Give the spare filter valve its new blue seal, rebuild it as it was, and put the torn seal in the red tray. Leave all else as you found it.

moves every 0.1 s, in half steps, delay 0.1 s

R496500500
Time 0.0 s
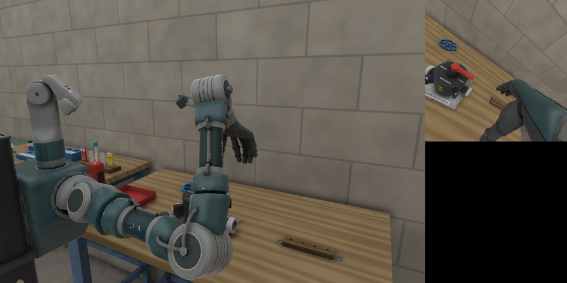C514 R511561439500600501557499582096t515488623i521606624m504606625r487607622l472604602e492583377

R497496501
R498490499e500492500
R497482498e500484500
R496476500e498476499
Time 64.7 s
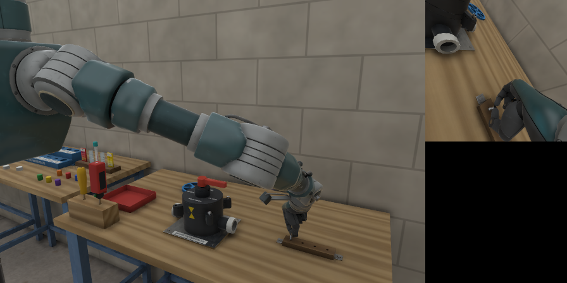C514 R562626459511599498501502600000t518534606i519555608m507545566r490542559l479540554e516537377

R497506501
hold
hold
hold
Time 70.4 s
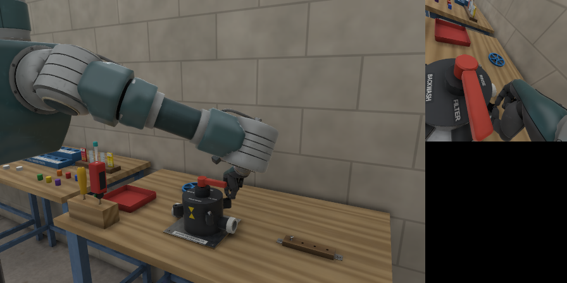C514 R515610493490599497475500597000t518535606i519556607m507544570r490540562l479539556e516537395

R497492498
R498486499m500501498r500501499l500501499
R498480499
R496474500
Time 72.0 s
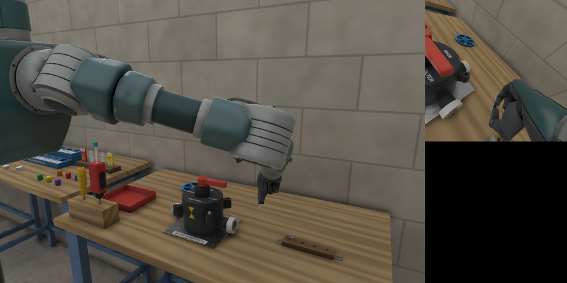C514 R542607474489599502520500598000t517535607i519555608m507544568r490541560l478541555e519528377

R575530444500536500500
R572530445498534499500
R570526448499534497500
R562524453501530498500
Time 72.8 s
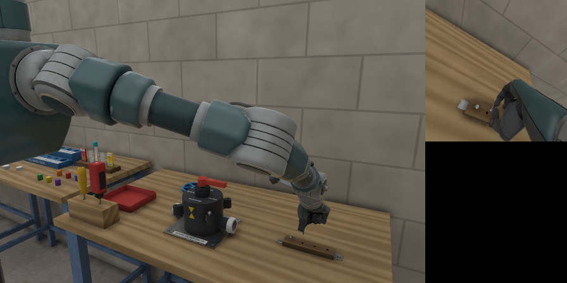C514 R570619453491599506561500580000t517535607i519555608m507544568r490541560l478541555e518530373

R496506500
hold
R496496500498500499500
hold
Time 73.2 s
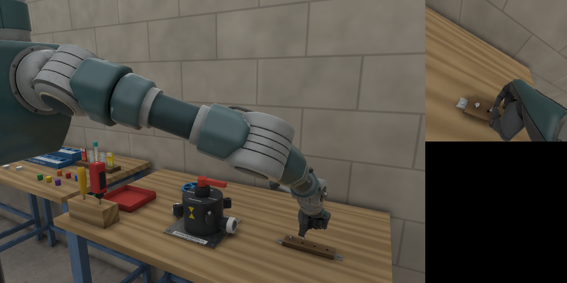C514 R570622453492599507561499579000t517535607i519555608m507544568r490541560l478541555e518532373

hold
R495502501500500504500
R495508501500500507500
R495512501499500509500
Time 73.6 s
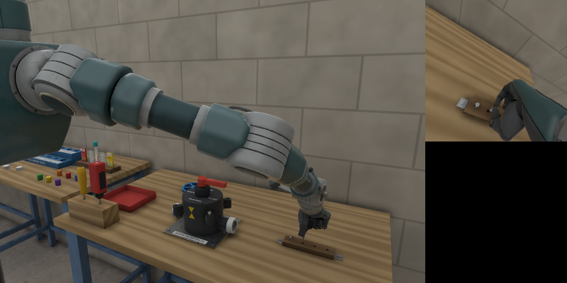C514 R570623453491599506561501579000t517535607i519555608m507544568r490541560l478541555e518532374

R496510500500500507500
R497508501500500504500
R497508501
R497508501
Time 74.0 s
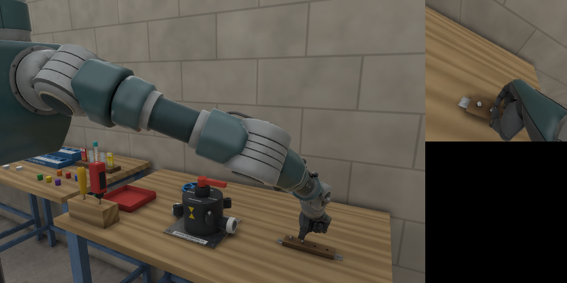C514 R570625454486599506561504579000t517535607i519555608m507544568r490541560l478541555e517535376

R497506498
hold
hold
R496498500
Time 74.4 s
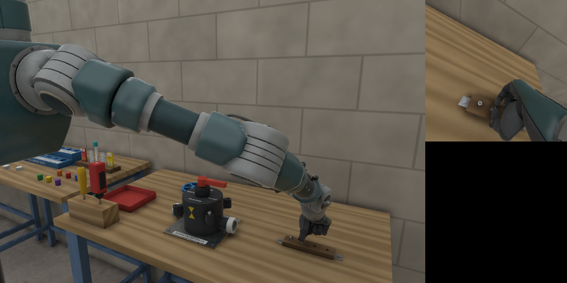C514 R570627454485599506561504579000t517535607i519555608m507544568r490541560l478541555e517536377

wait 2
R496502500
R496508500t501502499
R496506500t500501500i500499500
Rt500499500i500501500
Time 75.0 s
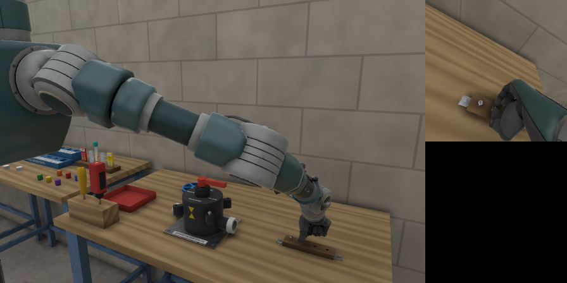C514 R570628454485599506561504579000t517535607i519555608m507544568r490541560l478541555e516537378

Rt500498500i500502500
Rt500497500i500503500
Rt500493501i499509500m500500502r500500502l500500502
Rt500496500m500500505r500498503
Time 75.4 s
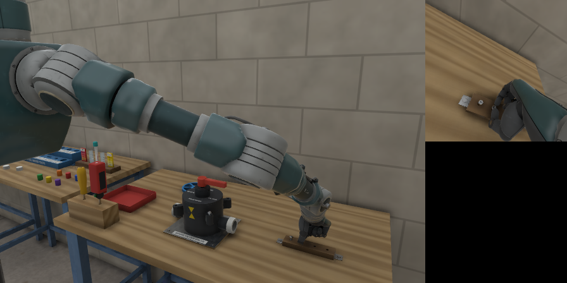C514 R570629454485599506561504579002t517533607i519557608m507544568r490541560l478541555e516538378

Rm500500505r500498503
R496494500m499500504r500499503l500500502
R496484500
R493474500r500501502l501498502
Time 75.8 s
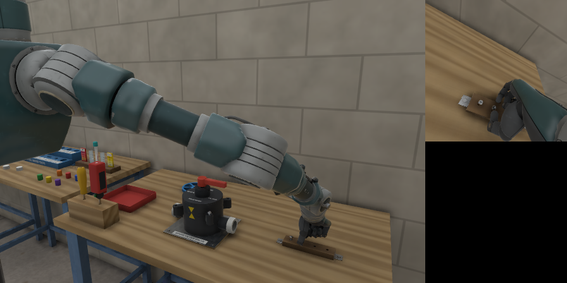C514 R570629454485599506561504579010t517529607i518565608m506543573r490539563l478541557e516537378

R476472502498506499500r500501502
R453474505497512498500l500499501
R438472507499514497500l500500501
R433470507499514497500
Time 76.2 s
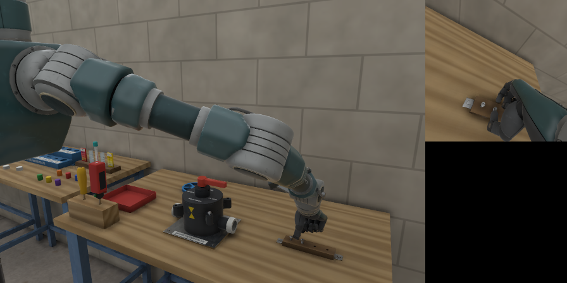C514 R566624454487599505564505576010t517529607i518565608m506543574r490540566l479539559e518531374

R430468508497516498500
R419462511497520498500
R407456513496524495500
R400452513496524495500
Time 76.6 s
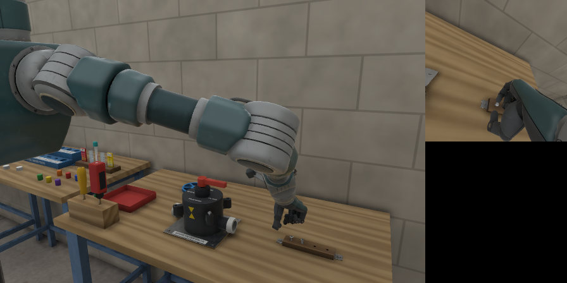C514 R551617457489599505573504568010t517529607i518565608m506543574r490540566l479539560e518527368

R399452515496524495500
R400452516496526495500
R399454515495526497500
R400452513495524497500
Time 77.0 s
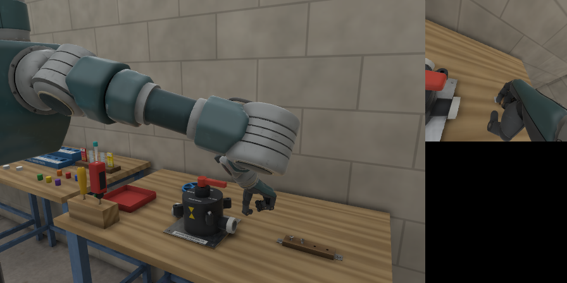C514 R530607460494600504585503553010t517529607i518565608m506543574r490540566l479539560e518528367

R399454515495524497500
R399454515495524497500e497532561
R403460515493524496500e497530572
R424492511495520497500e494530566
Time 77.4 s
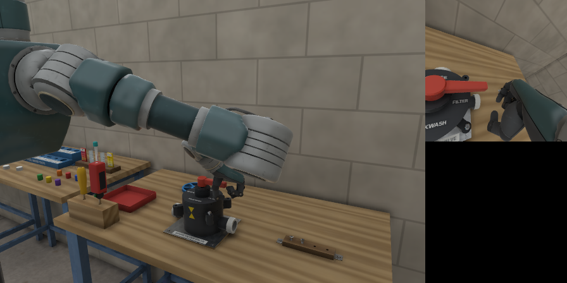C514 R509597463497600503593501536010t517529607i518565608m506543574r490540566l479539560e517534376

R449528507495514497500
R476544502497508498500
R491542499
R495526497
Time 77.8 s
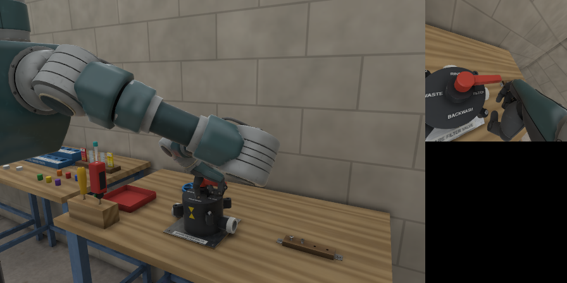C514 R498599465500600500597500525010t517529607i518565608m506543574r490540566l479539560e515541387

R496508500500500500500
hold
R497500501
hold
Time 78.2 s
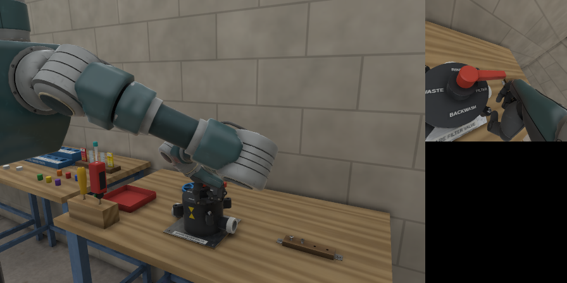C514 R498603465500600500597500525010t517529607i518565608m506543574r490540566l479539560e515542387

hold
hold
R498500499
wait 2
R498512496
R499524495
R500528496
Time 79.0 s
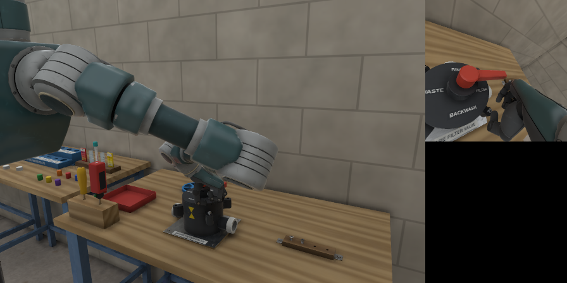C514 R498604465500600500597500525010t517529607i518565608m506543574r490540566l479539560e514542387

R499522497
R498518499
R496516500
hold
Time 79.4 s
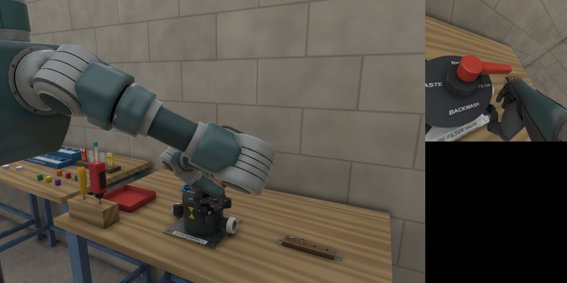C514 R499609464500600500597500525010t517529607i518565608m506543574r490540566l479539560e513544386

R498502499
hold
Rt500505500i500494500
hold
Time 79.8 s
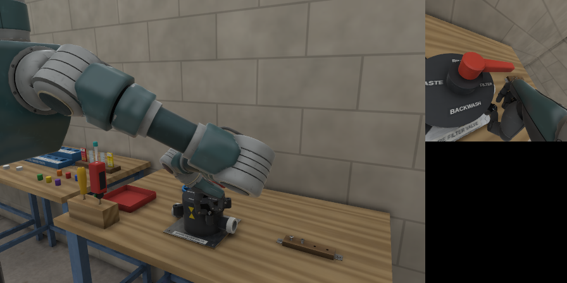C514 R499611464500600500597500525010t517529607i518565608m506543574r490540566l479539560e513545386

Ri501494500
Rt500502500i501494500
Rt500497500i501494500
Ri500494499
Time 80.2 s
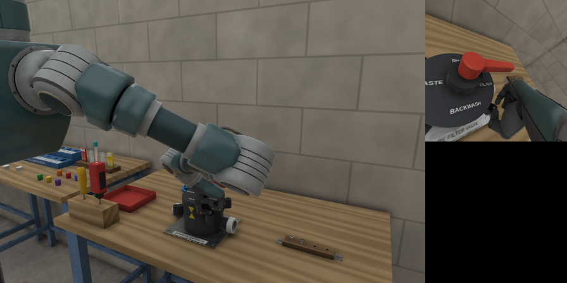C514 R499611464500600500597500525002t517533607i519558609m506543574r490540566l479539560e513545386

Rt500501499i500498499
Rt500504498i500498497m500500498r500500497l500500498
Rm500500497l501500497
Rt501503499i501497498m500500497r500500497
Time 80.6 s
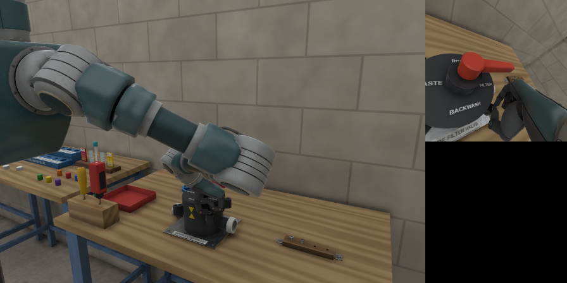C514 R499611464500600500597500525001t517533606i519555608m506543573r490540566l479539559e513545386

R497496501m500500497r500500497l501500497
R497494501t500501500m500500497
R498490499m500500497r499500497
R497484498r499501498l500501499
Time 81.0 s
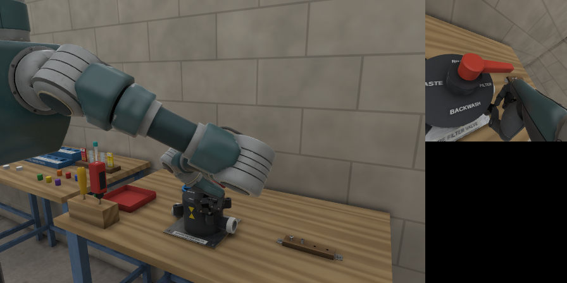C514 R499610464500600500597500525000t518534606i519555608m506543569r491540561l479539556e513545386

R497478498
R497474501
R497466501e509480501
R498454499i500497499m500501499r500501499l500501499
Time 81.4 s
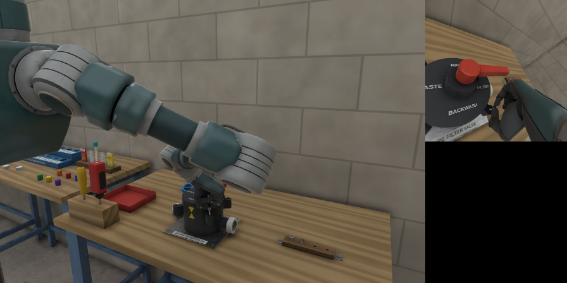C514 R499606464500600500597500525000t518534607i519554608m506543567r490541560l479540554e514543386

R517458494
R551480488
R579502484
R593516480
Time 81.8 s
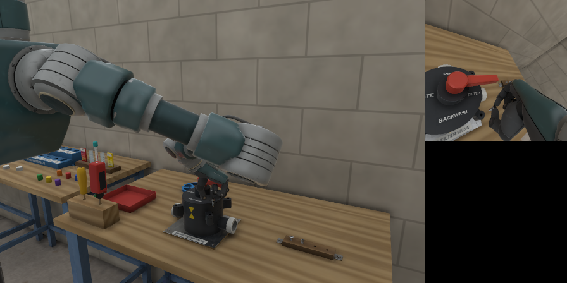C514 R504599463500600500597500525000t518534607i519554608m506544566r490542559l478541554e516538383

R594524481
R594526481
R593526480
R594524479e503480479
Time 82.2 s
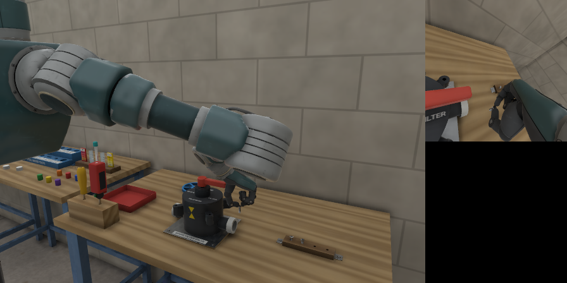C514 R525604459500600500597500525000t518534607i519554608m506544566r490542559l478541554e518532374

R594524481e504482486
R594524481e502490492
R593524480e500496496
R594524479
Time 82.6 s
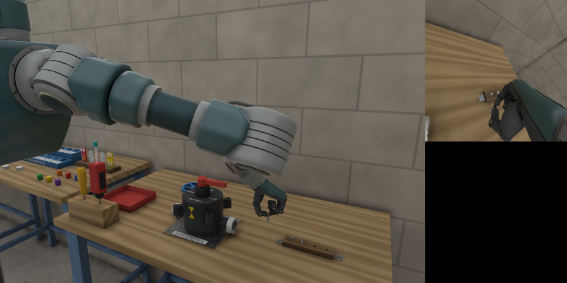C514 R545609455500600500597500525000t518534607i519554608m506544566r490542559l478541554e518529371

R593524480
R592524482t500502498
R584522484
R571520486
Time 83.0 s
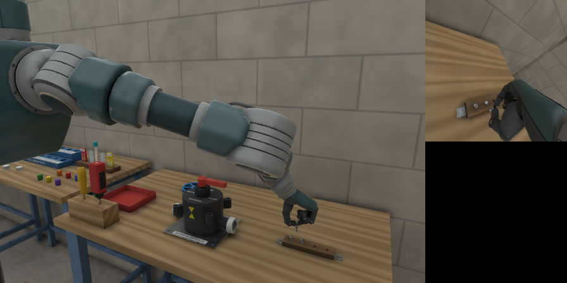C514 R566615450499600500597501525000t518534607i519554608m506544566r490542559l478541554e518530372

R547522491
R519528495
R501526498
R497512498
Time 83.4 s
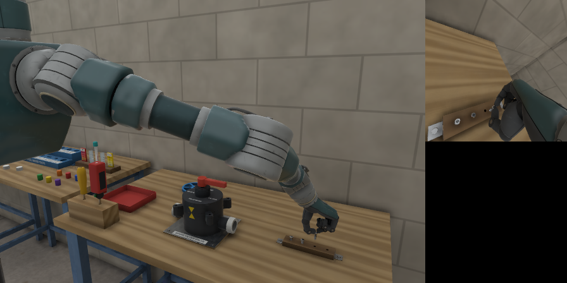C514 R577621448499600500597501525000t518534606i519555608m506544566r490542559l478541554e518533376

hold
hold
hold
hold
R496508502
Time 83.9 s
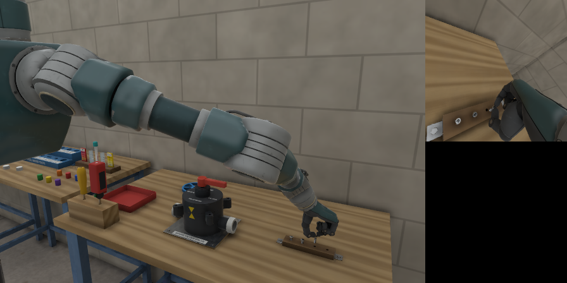C514 R577622448500600500597500525000t518534606i519555608m506544566r490542559l478541554e517534377

R497518505
R498518503
R500510500
R499508497
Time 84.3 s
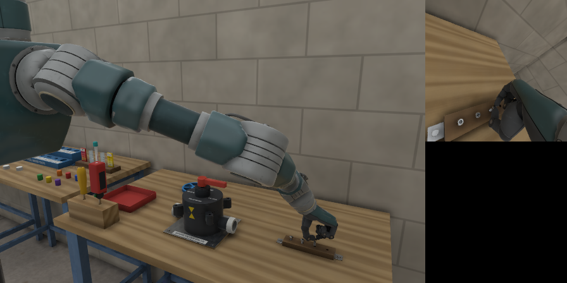C514 R578626449500600500597500525000t518534606i519555608m506544566r490542559l478541554e517536379

R497508498
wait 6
R498496499
hold
hold
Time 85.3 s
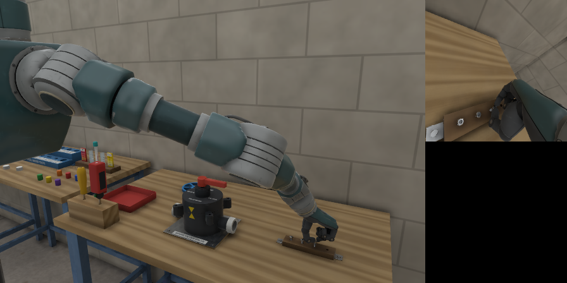C514 R578627448500600500597500525000t518534606i519555608m506544566r490542559l478541554e516537379

R496498500
hold
R497504498
R495508497i500498499e500498507
Rt500501500i500499500e500500507
Rt500499500i500501500
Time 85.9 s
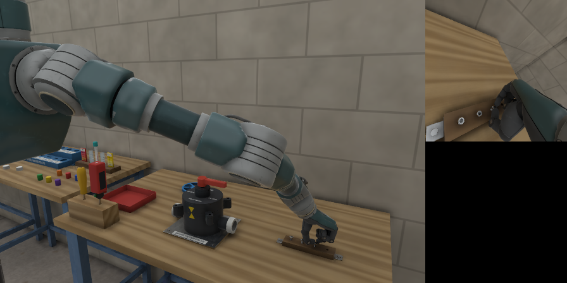C514 R578628448500600500597500525000t518534606i519555608m506544566r490542559l478541554e516537380

R497500498t500498500
Rt500497500i500503500
Rt500493501i499509499m500499503r500500502l500499502
Rt500496500m500499505r500500503l500499504
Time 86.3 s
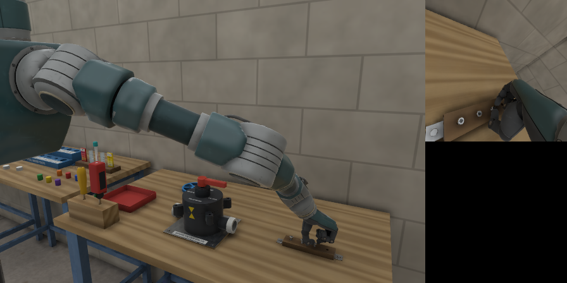C514 R578629448500600500597500525004t518532606i519557608m506544566r490542559l478541554e516537380

Rt500499500i499506500m500500505r500500504l500500503
R496496500m500500505l500500502
R496486500m500500502r500500502l500500501
R496474500m500500502r500500502l500500501
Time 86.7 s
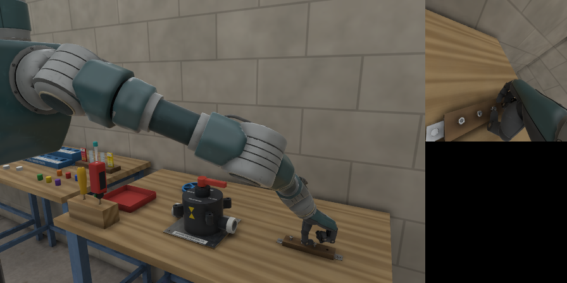C514 R578628448500600500597500525010t518529607i518565608m506543573r490542563l478540557e516537380

R488466509
R477464524498498499500r500499501l501499501
R456466548498496499500r500499501
R439470568497494498500
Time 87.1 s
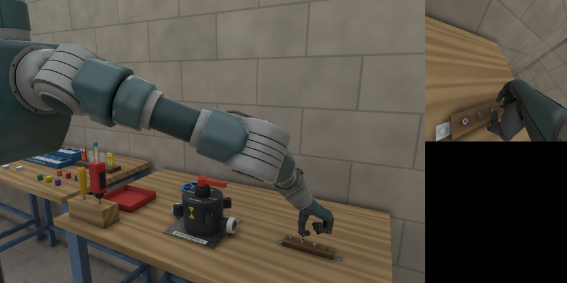C514 R575622452500600499597500526010t518529607i518565608m506543574r490541565l478540559e517535378

R428472579497494498500l500499501
R426472579496494500500e499506546
R427472578496494500500e497506552
R427474578497494498500e495508555
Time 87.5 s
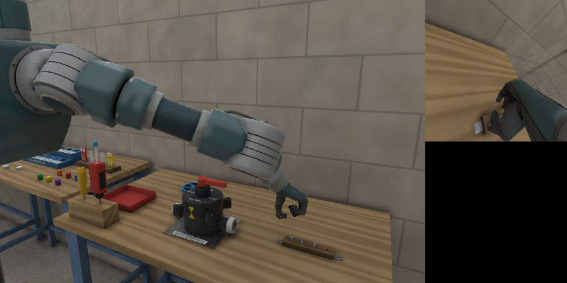C514 R560616469501600497595500530010t518529607i518565608m506543574r490540566l478539560e517536385

R421474574495492497500
R419472571495492497500
R415472566497494498500
R412472559496494500500
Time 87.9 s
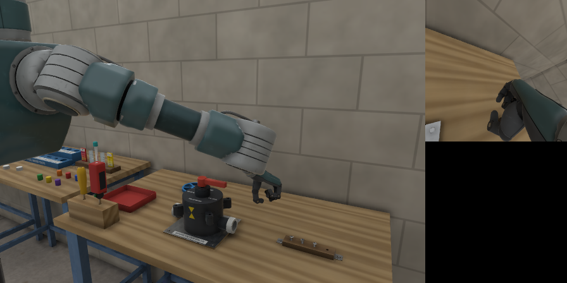C514 R544610485503600493594499535010t518529607i518565608m506543574r490540566l478539560e516538397

R408472555496494500500e485504554
R406472549497494498500e485502554
R400474543497492498500e482504550
R399472538497492498500e480508551
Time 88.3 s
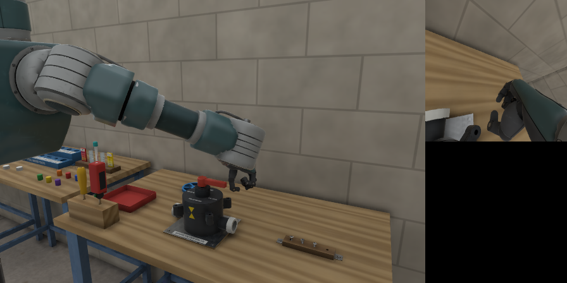C514 R525605496505599491592499539010t518529607i518565608m506543574r490540566l478539560e513539408

R398472535496494500500e476508553
R397474533496494500500e472506555
R397474533497494498500e468504558
R403478531497494498500
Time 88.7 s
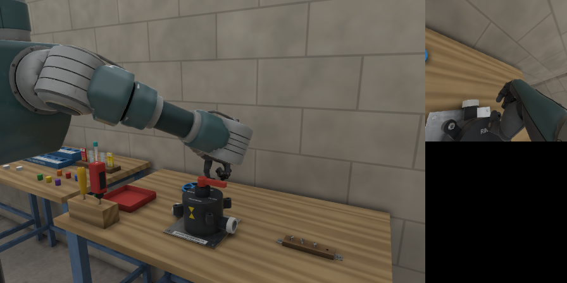C514 R503599504506599488590500544010t518529607i518565608m506543574r490540566l478539560e508541419

R418492526497494498500
R439510520497496498500
R466526510
R487532502
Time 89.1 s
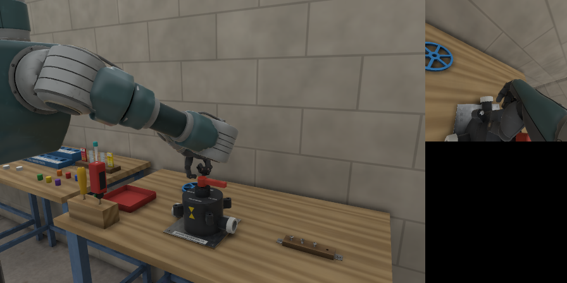C514 R488599510508599486588499547010t518529607i518565608m506543574r490540566l478539560e500543430

R498522496
R499508497
R498500499500498500500
hold
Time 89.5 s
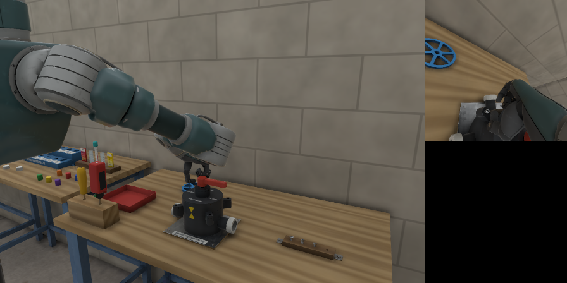C514 R487603510508599486588499547010t518529607i518565608m506543574r490540566l478539560e499545430

hold
R497510498
R493522496
R494526494
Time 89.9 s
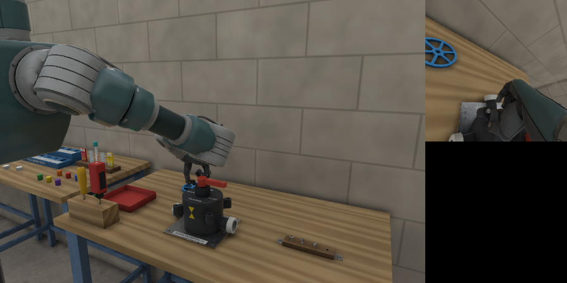C514 R487605509508599486588500547010t518529607i518565608m506543574r490540566l478539560e499546430

R495522497
R497518498e496502502
R497516498
hold
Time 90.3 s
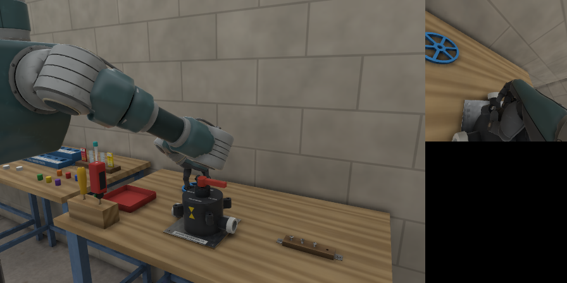C514 R487609509508599486588500548010t518529607i518565608m506543574r490540566l478539560e497547430

R496502500
hold
Rt500505500i501495500
hold
Ri501495500
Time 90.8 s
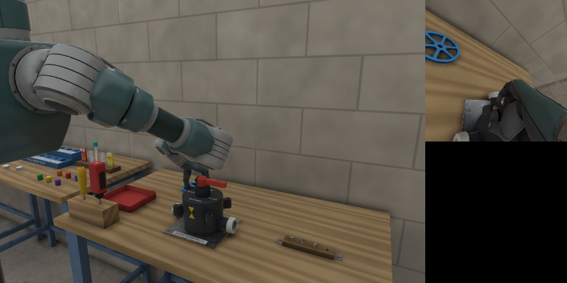C514 R487610509508599486588500548008t518530607i518564608m506543574r490540566l478539560e497548430

Ri500495500
Rt500501500i500495500
Rt499502500i500495500
Rt500503500i501495500
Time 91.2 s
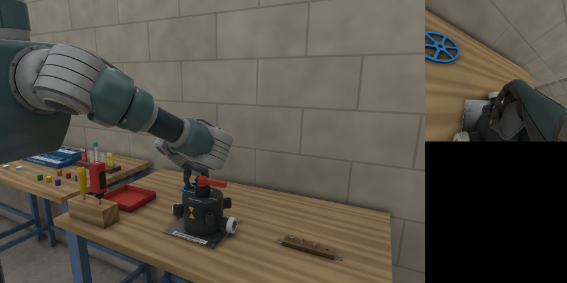C514 R487610509508599486588500548001t518535607i518557608m506543574r490540566l478539560e497548430

Rt500500499i500498499
Rt501501498i501497497m500500498r500500498l501501498
Rm500500497r500500497
Rt500503499i500496499m500500497r500500497l501500497
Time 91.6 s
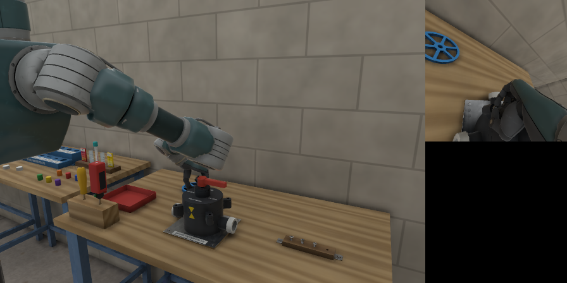C514 R487610509508599486588500548000t518534606i519555608m506543573r490540565l478539559e497548430

Ri500497499m500500497r500500497l500500498
R498498499m500500497r500501498l500501498
R498494499r500501498
R497488498
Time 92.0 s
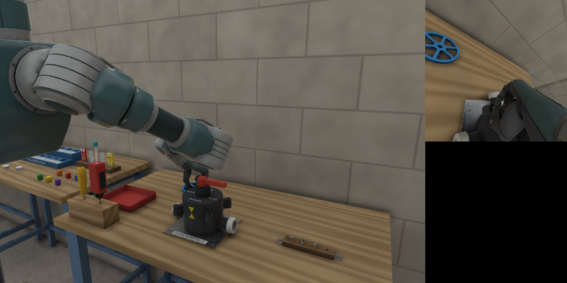C514 R487610509508599486588500548000t518534606i519555608m506543569r490541561l479540556e497548430

R497482498
R498478499
R498474499
R497466501
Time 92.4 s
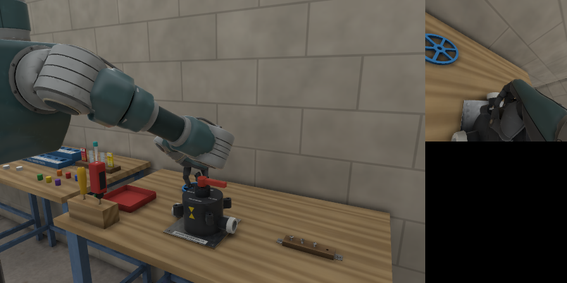C514 R487607509508599486588500548000t517534607i519555608m506543568r490541561l479540555e498547429

R498450499
R516446493
R545454482e535470476
R574476474e542472460
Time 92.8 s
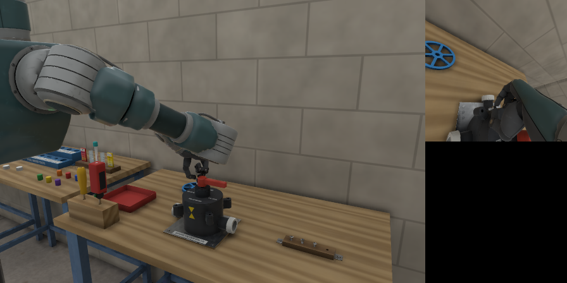C514 R488597508508599486588499548000t517534607i519555608m506543568r490541561l479540555e501543429

R593498469e541482445
R600514464e535490440
R600520464e532488442
R598520463
